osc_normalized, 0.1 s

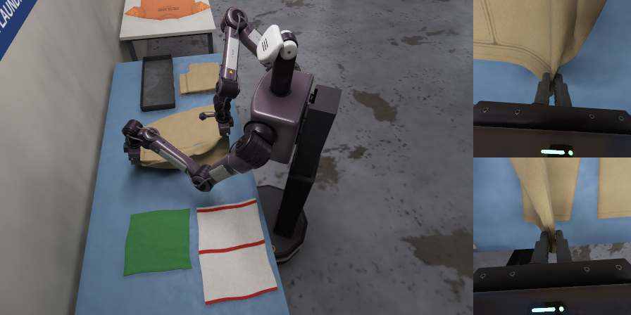R 280 7 156, -1 0 -100, 52 -86 0, 11. L 635 236 90, 19 12 -98, -52 86 0, 7. Base. Camera -71 772 1105, 21 -57 -80, -94 -35 0

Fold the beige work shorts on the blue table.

[0.000, -0.003, 0.000, 0.000, 0.000, 0.000, 0.90, -0.001, 0.003, 0.000, 0.000, 0.000, 0.000, 0.89, 0.003, -0.004, 0.000]
